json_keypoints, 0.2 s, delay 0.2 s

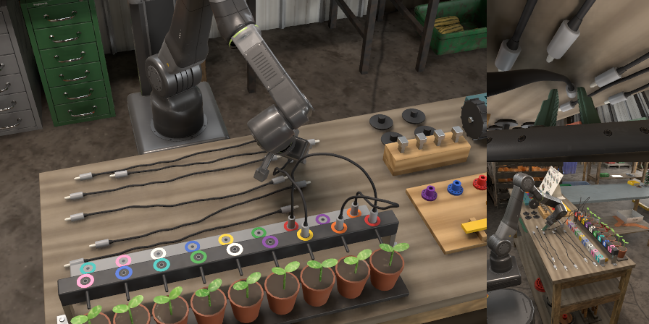R 434 220 23, -43 42 -80, -70 -72 0, 26. Base. Camera 1504 -178 1056, -71 18 -68, 26 97 -1
{"arm": {"points": [485.6, 170.4, 119.2, 450.2, 236.8, 22.9, 418.1, 203.7, 22.9]}, "base": [0.0, 0.0, 0.000]}

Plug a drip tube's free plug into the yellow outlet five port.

{"arm": {"points": [485.0, 170.2, 115.6, 440.8, 227.3, 19.2, 426.7, 212.8, 19.2]}, "base": [-0.1, -0.1, 0.000]}
